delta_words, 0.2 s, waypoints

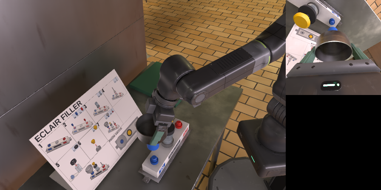R -12 575 480, -35 94 -3, 9 0 -100, 99. Camera 1668, -5 67 74, 100 7 0

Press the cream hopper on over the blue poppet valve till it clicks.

R down 40 away 1 ccw 2 close 10
